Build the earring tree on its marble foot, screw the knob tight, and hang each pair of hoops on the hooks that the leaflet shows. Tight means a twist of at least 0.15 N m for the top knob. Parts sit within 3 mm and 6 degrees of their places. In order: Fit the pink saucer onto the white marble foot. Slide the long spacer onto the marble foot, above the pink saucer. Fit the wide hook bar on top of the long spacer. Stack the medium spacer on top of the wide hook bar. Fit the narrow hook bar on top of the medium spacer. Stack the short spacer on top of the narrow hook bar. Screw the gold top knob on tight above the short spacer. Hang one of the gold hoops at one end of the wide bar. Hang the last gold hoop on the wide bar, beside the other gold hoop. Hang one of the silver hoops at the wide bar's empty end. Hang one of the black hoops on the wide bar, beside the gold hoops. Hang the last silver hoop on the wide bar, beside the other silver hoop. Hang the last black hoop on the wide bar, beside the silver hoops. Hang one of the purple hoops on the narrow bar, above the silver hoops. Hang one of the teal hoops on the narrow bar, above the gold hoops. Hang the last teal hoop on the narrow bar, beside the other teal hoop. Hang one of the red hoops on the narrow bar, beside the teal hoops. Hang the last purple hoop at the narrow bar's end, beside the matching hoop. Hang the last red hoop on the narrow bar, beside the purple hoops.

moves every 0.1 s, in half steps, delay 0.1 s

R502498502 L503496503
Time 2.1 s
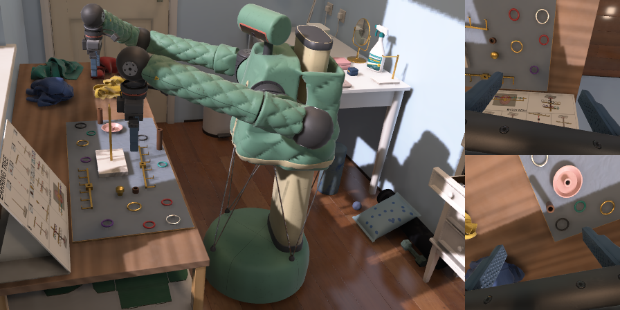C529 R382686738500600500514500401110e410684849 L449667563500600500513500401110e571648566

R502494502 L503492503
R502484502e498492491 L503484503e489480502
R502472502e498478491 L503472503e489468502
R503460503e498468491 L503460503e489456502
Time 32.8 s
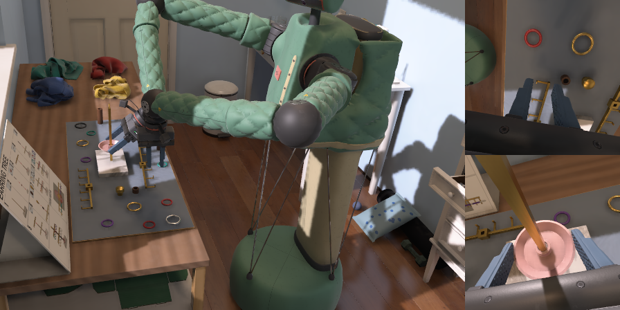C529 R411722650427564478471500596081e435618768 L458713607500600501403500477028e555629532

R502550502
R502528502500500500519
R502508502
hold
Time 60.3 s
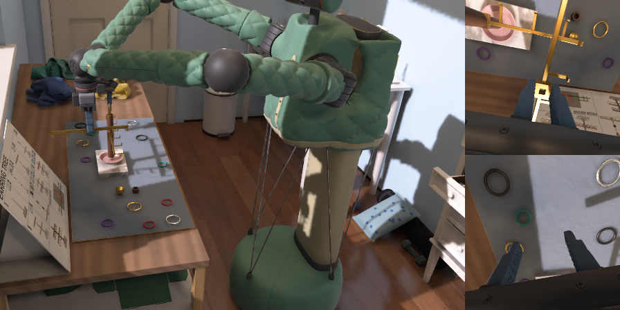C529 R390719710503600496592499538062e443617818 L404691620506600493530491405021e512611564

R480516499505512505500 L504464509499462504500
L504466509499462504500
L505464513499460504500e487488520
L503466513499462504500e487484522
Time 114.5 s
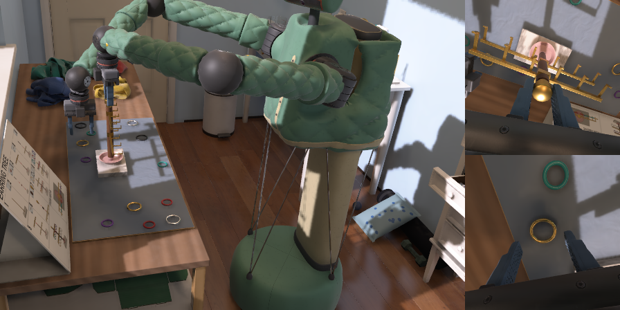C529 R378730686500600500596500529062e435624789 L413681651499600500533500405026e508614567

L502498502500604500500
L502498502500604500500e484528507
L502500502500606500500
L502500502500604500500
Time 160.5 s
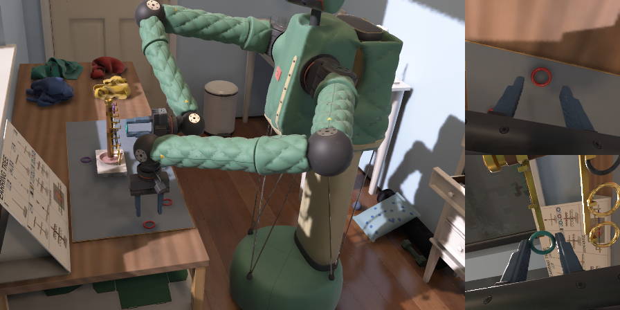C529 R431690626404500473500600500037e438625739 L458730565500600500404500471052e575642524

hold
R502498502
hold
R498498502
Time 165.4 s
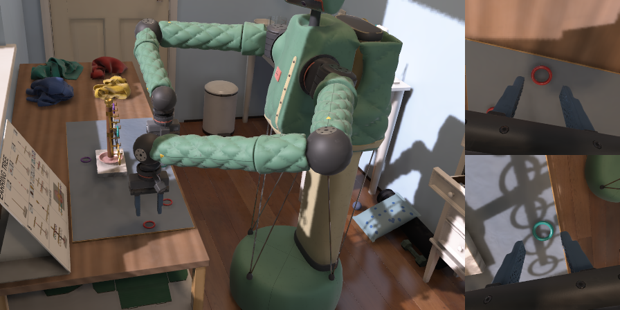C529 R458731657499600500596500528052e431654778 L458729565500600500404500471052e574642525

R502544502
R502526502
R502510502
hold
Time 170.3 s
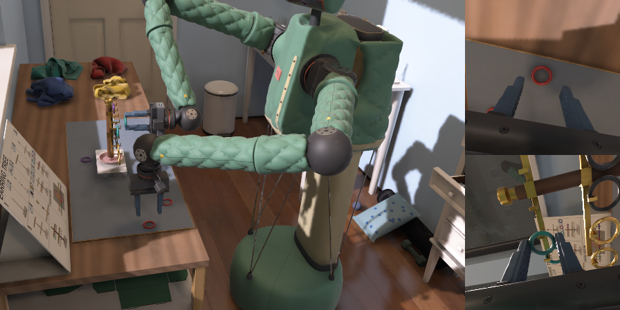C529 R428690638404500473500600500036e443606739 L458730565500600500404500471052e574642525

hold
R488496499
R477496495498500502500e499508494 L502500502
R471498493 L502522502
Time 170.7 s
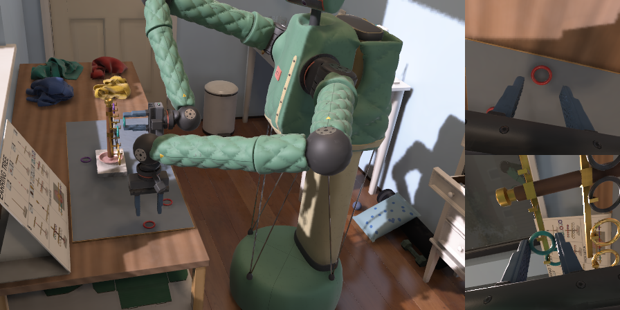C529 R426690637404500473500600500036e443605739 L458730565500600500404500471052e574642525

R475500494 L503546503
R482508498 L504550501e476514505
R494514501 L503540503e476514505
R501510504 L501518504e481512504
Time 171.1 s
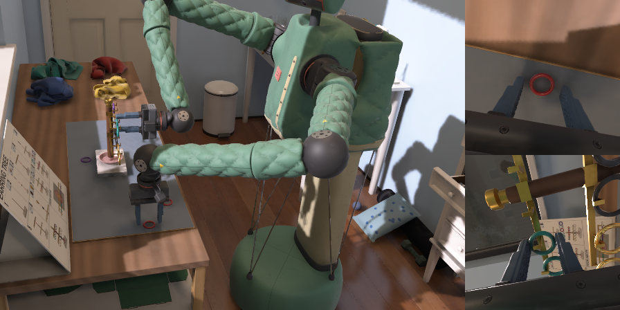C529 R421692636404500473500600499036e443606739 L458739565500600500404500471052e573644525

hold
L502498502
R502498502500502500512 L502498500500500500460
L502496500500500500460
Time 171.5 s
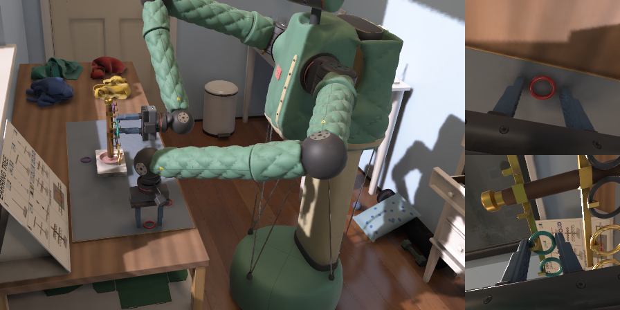C529 R421693636404499473499600499036e443607738 L459741566500600500404500471052e572645525

L502496502500500500460
L502496502500500500460
L502496502498500500490
L502496502498500500490
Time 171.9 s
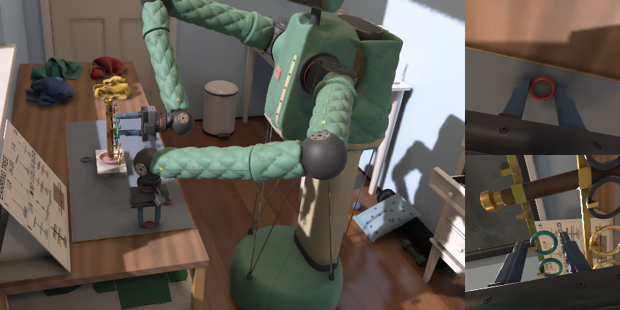C529 R421693636403499474499600500048e443607738 L459741565500600500404500471037e572646525

R505496503 L501492504500500500490
R525496508 L499472504500500502500
R545494517500500498504 L498450508499500506500
R548484534500510490500e501500506 L492442525494500517500
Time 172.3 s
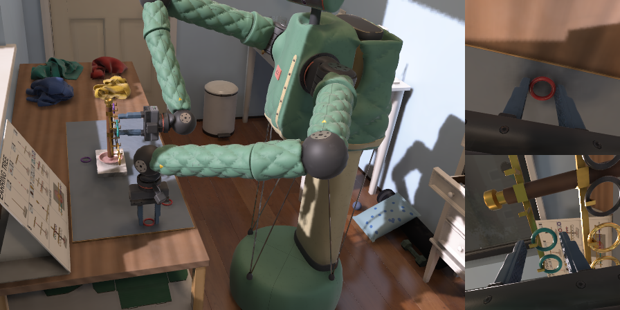C529 R424693637403500474500600500048e443607738 L458737566499600499404499471037e572645525

R538470548498520481500 L485444548491500529500e504488501
R522456556497526477500 L479452565490500535500
R507450561496528472500 L473458574490500537500
R497450559496526472500 L475468574490502535500
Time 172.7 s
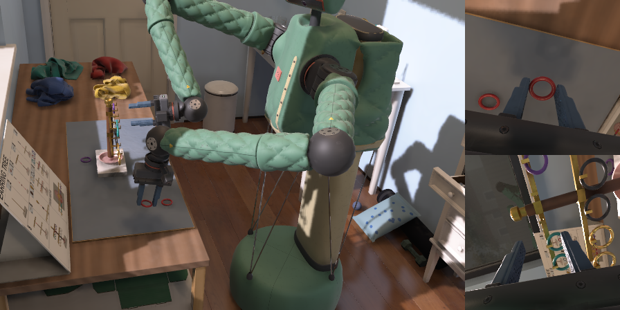C529 R431686646402513488513599498052e442605744 L455727576478597493407477472037e576642524

R495448556494524472500e491490566 L475466574490502535500
R490450553494522472500e493492568 L476466570490500535500
R480452553495522470500e494498570 L477462573490500537500
R466464550495522468500e493508568 L476462577490502537500
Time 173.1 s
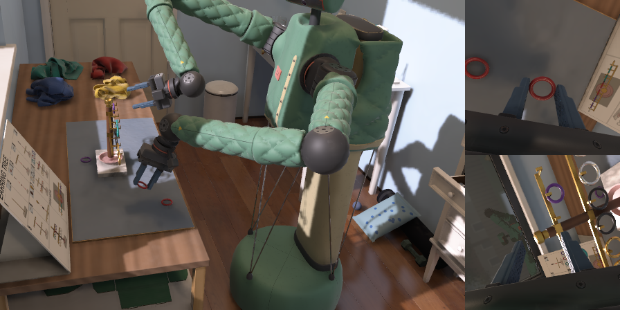C529 R429676658406534504534594490052e441602760 L449720591454588486416452475037e573642525

R455470543495520468500e494510560 L475462574490502537500
R444480536495520468500 L475462574490500537500
R438490529495520468500 L477462575490500537500
R438498521495518470500 L479462573490502537500e440514519
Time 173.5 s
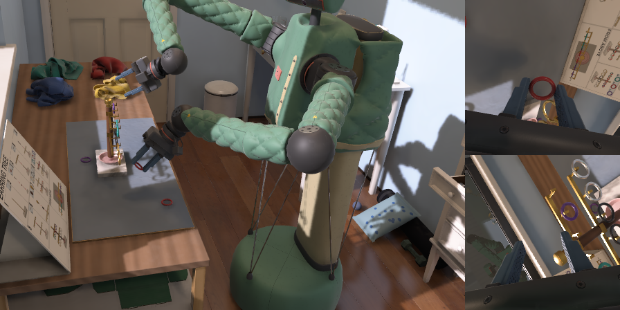C529 R420671666417553514551584482052e440603775 L444713605435574481429432480037e564644527

R437502514493518470500 L479460575490502537500
R436506512493518468500 L479458575490500537500
R436512510495518468500 L481460576490500537500
R437520506495518468500 L480458578490500537500e420524535
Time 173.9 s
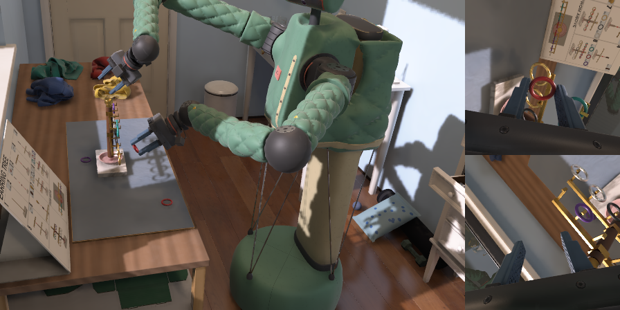C529 R405672669437574523567567469052e438609781 L439705622417550476452413486037e551647531

R440528501495518468500e487542476 L481460576490500537500e419520541
R445538498495518468500 L481458576490500537500e416522544
R454544494495518470500 L481458574490502537500e417524547
R465558492497520470500e492540473 L479462573488502536500e420524552
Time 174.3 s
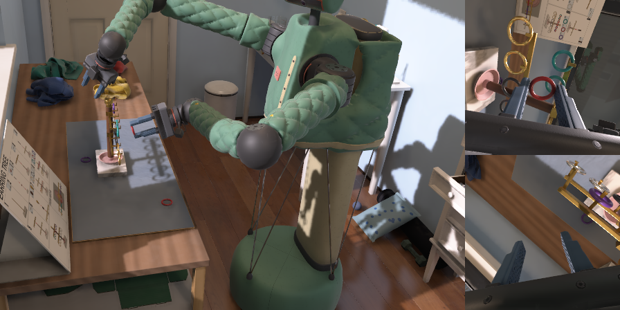C529 R392680668460587527576549457052e436617779 L434696638407525474476403493037e535651539

R470560489497522470500e485564449 L472460567490500535500e422520554
R479568485497522470500e485582447 L464472541492500525500e447516541
R486576482495522470500e488582446 L460486513494500515500e471510520
R492572480494524472500e492572445 L475490502
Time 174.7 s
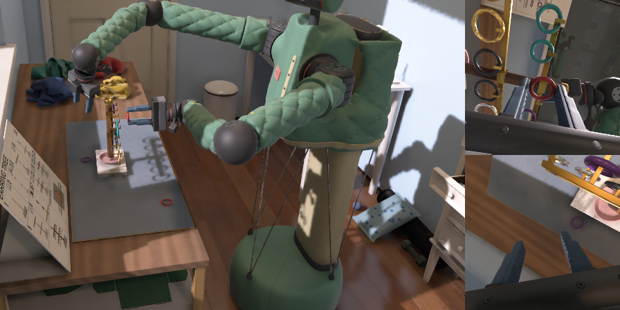C529 R386695665485594529577530444052e433629771 L427690649404503473497400500037e520654549

R499576479496524474500 L494494501499500504500
R503578478495526476500
R507580477495528476500
R507580477495528476500e504580446
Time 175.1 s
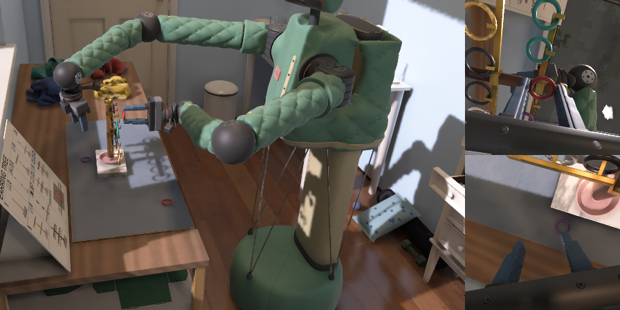C529 R385711660509596526569513429052e432643762 L425690649404500473500400500037e519654550

R509580478494528480500e507572452
R508564481493524486500e507564463
R507544485494518490500e507548469
R506524493497510495500
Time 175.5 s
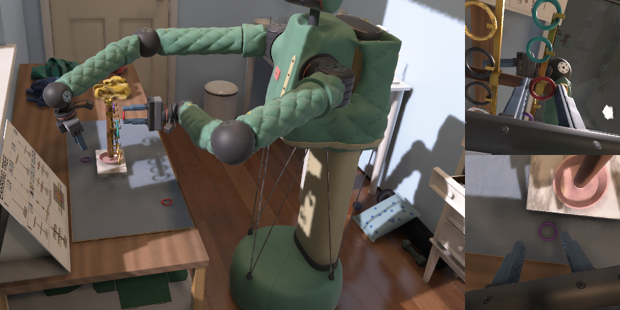C529 R386727655527594519555501417052e432656756 L425690649404500473500400500037e519654550

hold
hold
hold
hold
hold
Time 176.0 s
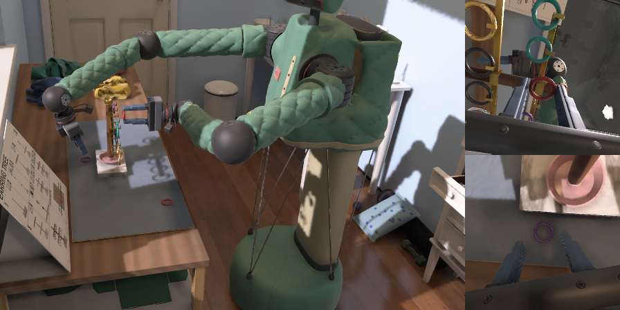C529 R387729654529594518553500415052e432659755 L425690649404500473500400500037e519654550

R502496502
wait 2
R502496502e503498476
Re502478472
hold
Re504456466 Le498506502
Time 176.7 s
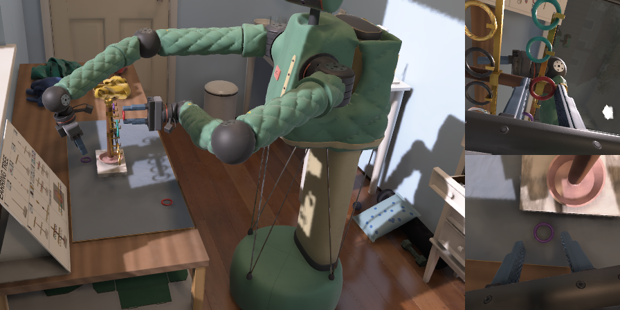C529 R387729654529594518553500415052e432655754 L425690649404500473500400500037e519654550

Re507438461
Re509446461
Re509464459
Re510466455
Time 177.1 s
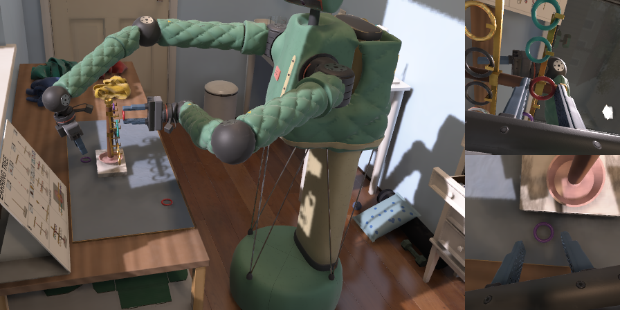C529 R387729654529594518553500415052e433643751 L425689648404500473500400500037e519654550

hold
Re504506472
hold
hold
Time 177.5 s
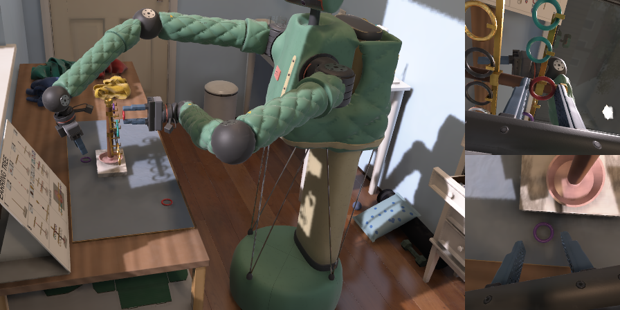C529 R387729654529594518553500415052e434635748 L425690649404500473500400500037e518654550

hold
L490498500
R503500503 L477500495
R511522507 L469502493
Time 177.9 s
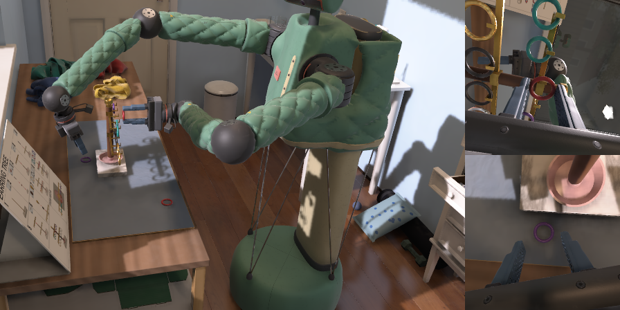C529 R387729654529594518553500415052e434635748 L424690648404500473500400500037e518654550

R518546512 L473504494
R520552513e498544491 L484508498
R516540510e499538487 L496512501
R511518507e500526482 L502508502
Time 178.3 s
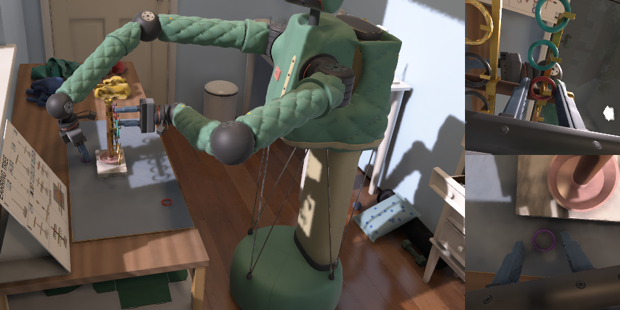C529 R389737656529594518553500415052e434639749 L418691647404500473500400500037e518655551

hold
hold
R502498502500500500460 L502498502500500500511
R502498502500500498460
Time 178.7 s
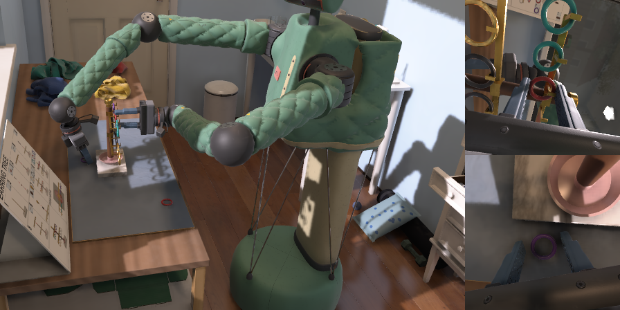C529 R390740656529594518553500415052e434639749 L418693647404500473500400500037e518656551

R502498502500500500460
R502496502500500500463
R500492502 L505498505
R494472499 L524498510e500502498
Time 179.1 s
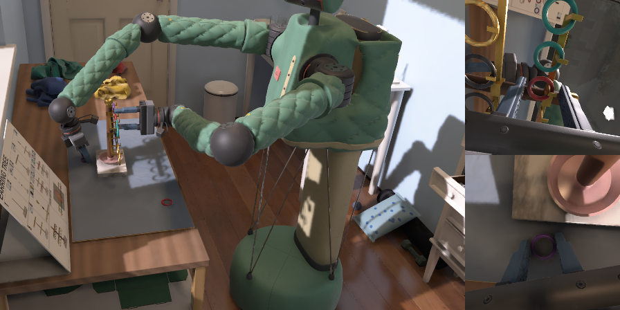C529 R390740656529594518553500415036e434639749 L418693647404500473500400500048e518656551

R486448499 L546498513500500498504e505502495
R481430510505492505500 L554504504503500486500e518498486
R478422526510484510500 L553516492506500473500e530492476
R477422536515478516500 L547524476510498467500
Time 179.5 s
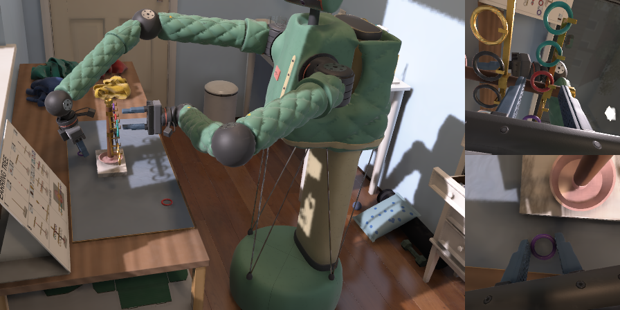C529 R388732657528594520555502416036e434635749 L426694648404504474496400499052e520655549

R476430542516474520500 L539528466510498465500
R478432542517472522500e513446489 L532530458510500463500
R478432542517474522500e514444491 L533532456510500463500
R478432540515474524500e510456500 L535530457510500463500
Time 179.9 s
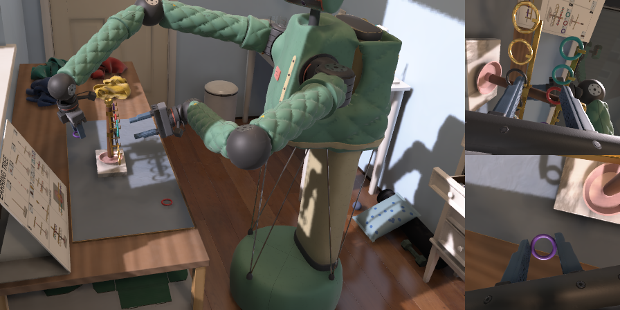C529 R382717664510594534567519428036e436621751 L434700641408529474472404492052e530653542

R480434543515474526500e504476519 L533530456509500463500
R486434544514476528500 L532530458510500463500
R494434546512478527500 L532530458510498463500
R504436544512478527500e512456527 L535528457510498463500e546482480
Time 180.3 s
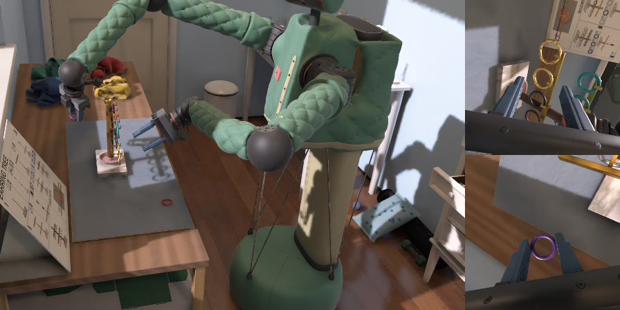C529 R378703673485589543574539445036e439609757 L441707631419554477448416485052e542649535

R512438546512478527500e507472543 L537528457510500463500e545480482
R523446544512478527500e507476541 L536528459510500465500
R530450546512478529500e514462536 L535528457510500463500
R540458542510480529500e518456527 L537528457510498463500
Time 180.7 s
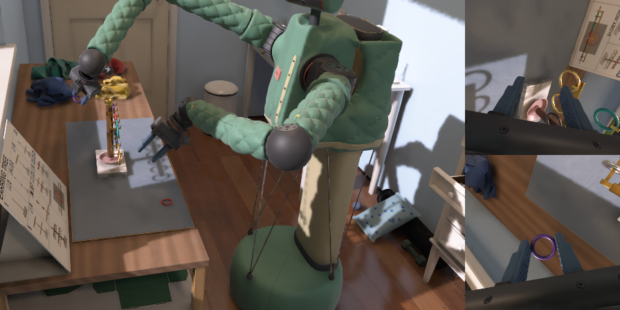C529 R380691682460579546572558461036e442598768 L448714621436575482428434479052e553645531

R546462539510480529500e511476533 L538526458510498463500
R553468539509480531500e503496540 L538528458510500463500
R553472537509482531500 L536526459510500463500
R558476534509480533500 L536524459510500463500
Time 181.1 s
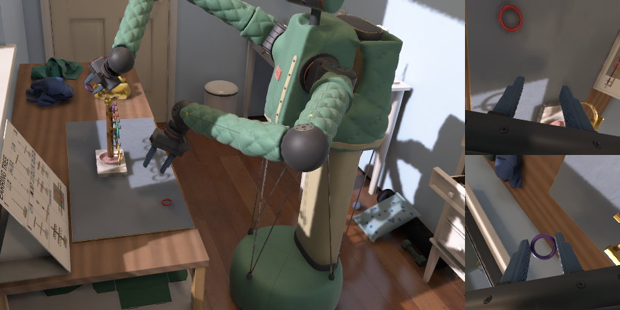C529 R390683690437565543561575476036e446590778 L456720612458590488413457475052e562643528

R561480528507480532500 L538524459510500463500
R566484525507482530500 L538524458508498465500
R565488519505482530500e510480482 L536522461508498467500
R567498511505480532500e506486464 L530518466509500471500
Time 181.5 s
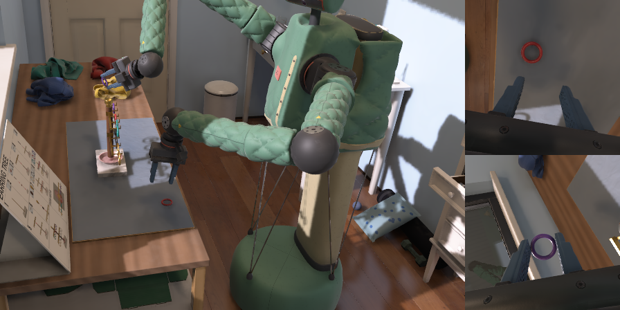C529 R402679696418545536544589489036e449584782 L464726602483598495406483472052e567644526

R566508499505480532500e498498446 L524512477507500479500
R557524482505480532500e489518424 L513504489503500488500
R546538468503480531500e483532404
R533544456501480531500e481544393
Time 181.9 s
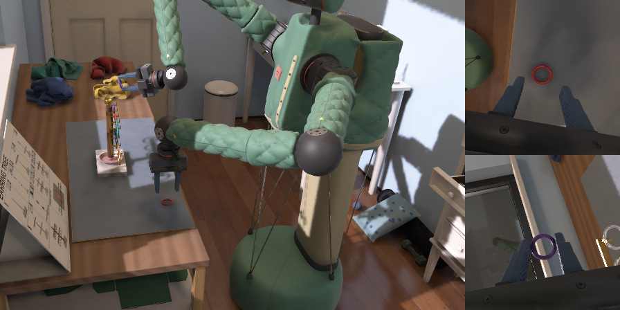C529 R416681695406523523523597497036e450581773 L469729597499600500404499471052e569644526

R521542454501480531500e485546396
R499528461501484523500e491538424 L502498502
R477510476499490512500e496520462
R479500493499496506500e495512485
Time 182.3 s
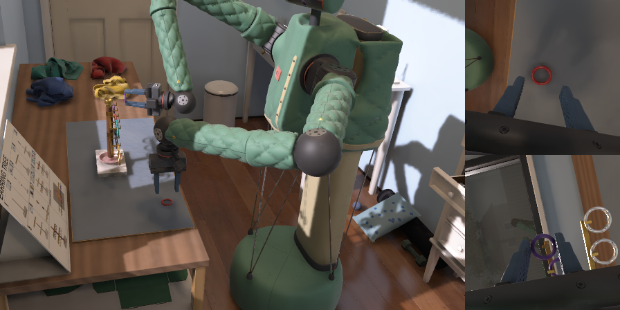C529 R419690685401502510503600500036e448589753 L468730597500600500404500471052e568644526

R494500501
hold
hold
hold
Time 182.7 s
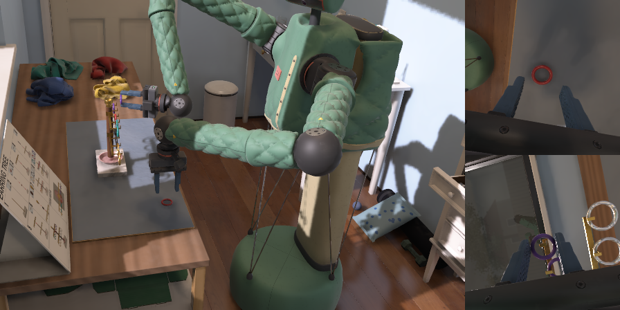C529 R416690684400500508500600500036e448589752 L468729597500600500404500471052e569644526

hold
R488496499
R474498496 L502500502
R468500495 L502522502
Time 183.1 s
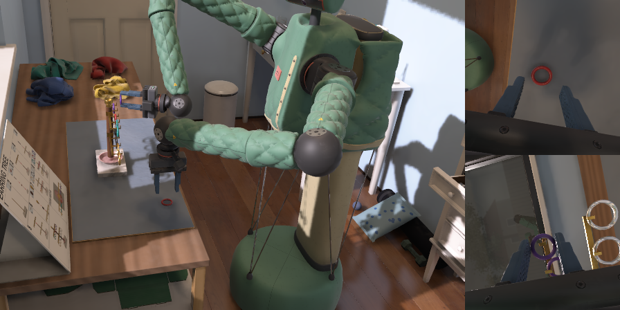C529 R415690683400500508500600500036e448589752 L468730597500600500404500471052e569644526

R473502494 L502546500
R482508496 L504552501500500498500e478516505
R494514501 L502540502e480512506
R500510502e497516487 L502520502
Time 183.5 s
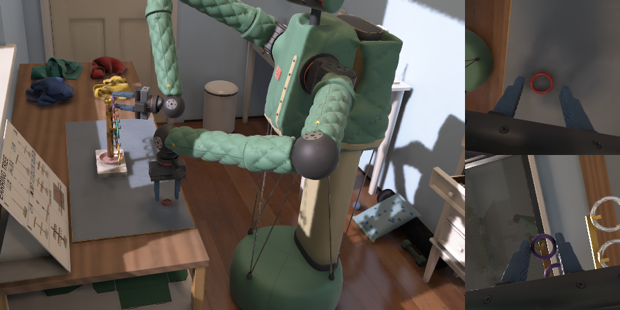C529 R410691682400500508500600500036e447591752 L469738596500600500404500471052e567647526

hold
hold
R501500504500500500512 L502500502500500500460
R501498504 L502496502500500500460
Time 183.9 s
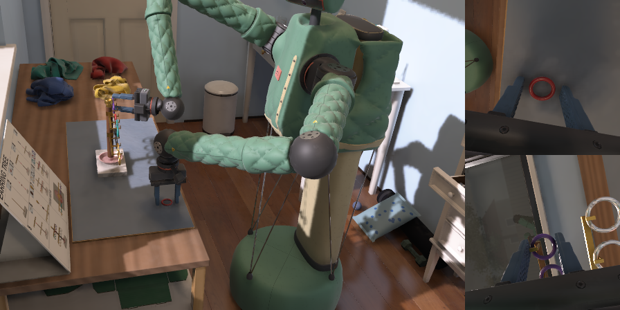C529 R409693682400500508500600500036e447592751 L469741596500600500404500471052e566647526

L502496502500500500460
L502496502500500500490
R505496503 L502492502500500502490
R526496510 L501472504498500502490
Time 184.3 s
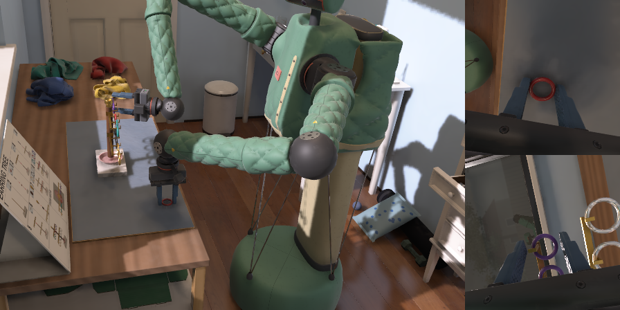C529 R409693682400500508500600500048e447592751 L469741596500600500404500471037e566647526

R544496514500500498536 L498452508497500505500
R542500516499496485500e498496518 L487442520494500517500
R530502513498494473500e500486543 L476444533491500529500
R524504514498492465500e500484562 L468454548490500535500
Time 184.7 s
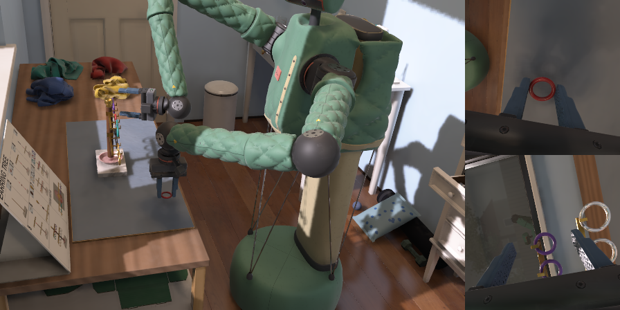C529 R416693684400504507504600500084e447591754 L467733598494600498404494471037e568645526

R522506513498492463500e491506586 L464462557490500535500
R519502515498492463500e478534614 L462464559490502535500
R519504517498492463500e473556627 L460464559490502537500
R518502519498492463500e481552617 L462464557490500537500
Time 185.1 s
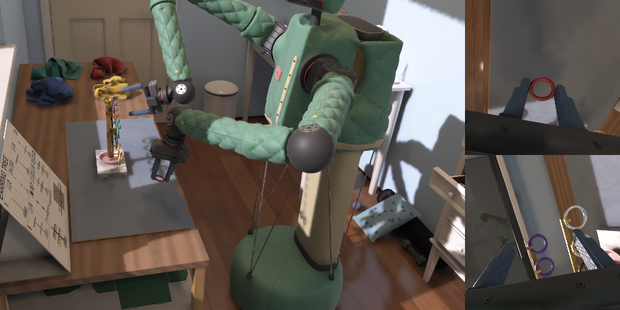C529 R421695686405530501530595500084e445590773 L460725609470595491409468473037e563643527

R518500519500490463500e489554610 L466464558490500537500
R518498519502490464500e498536596 L466462558490502537500
R518498521502492464500 L466460558490502537500
R520498521502492464500 L466460558490500537500
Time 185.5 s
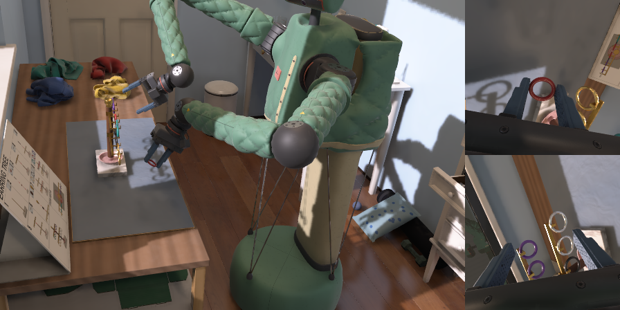C529 R424695689415552497552585502084e444599796 L453718619449584485419446476037e554643530

R520498521502492464500 L464462557490500537500
R519498523502492464500 L466462558490500537500
R520498521503492462500 L466460558490500537500
R520498521505492462500e512502544 L466458560490502537500
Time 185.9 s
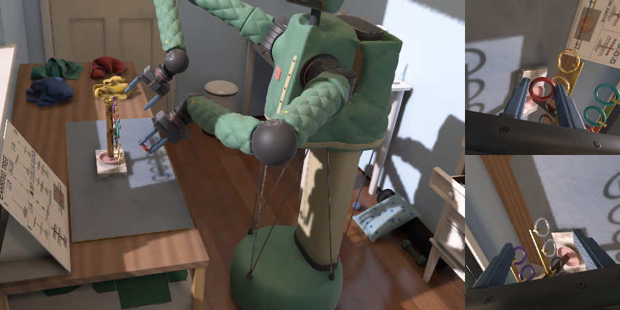C529 R428695694434575493575566508084e447599810 L444710633426564479438423482037e541646536

R520496521504492464500e512500536 L468458560488502536500
R522494521506492464500 L470460559490500537500
R522494521507492463500 L470458559490500537500e429514549
R521494523507492463500 L471458557490500537500e431510550
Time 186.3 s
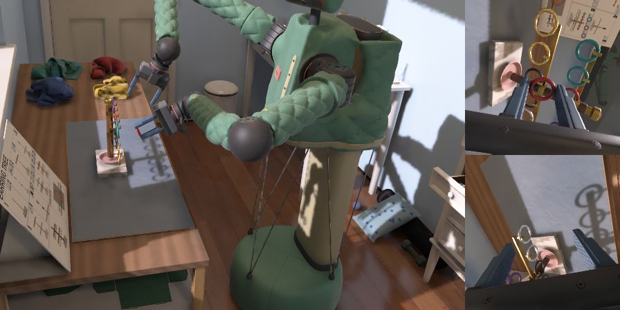C529 R432695698458590493589543515084e451598819 L437701645412541475461409489037e527649544

R521494523506492464500 L471460557490500537500e433514552
R522494521508492465500 L465460556490502537500e437514553
R522494519508492465500 L461464546490502535500e443510551
R519494517507494471500 L460474524492500525500e462504532
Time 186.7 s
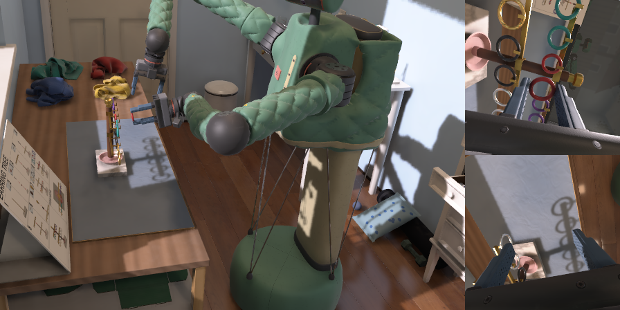C529 R436694703484599496596517522084e452601825 L430693657405514473486401496037e513651555

R516494512505494479500 L462484506496500516500
R509494506505496489500 L478492497498500508500
hold
R504496499
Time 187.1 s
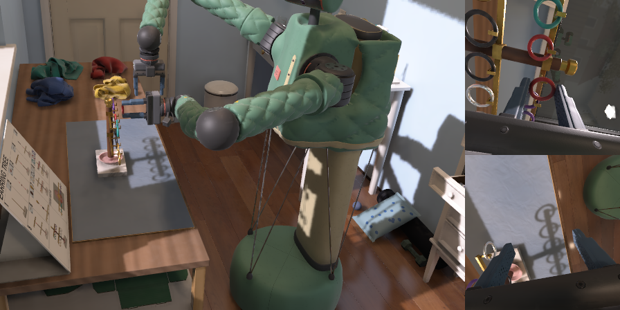C529 R439694706500600500596500527084e452603827 L422690660404501473499400500037e508651560

L502496498
hold
hold
R503498497 L502498498
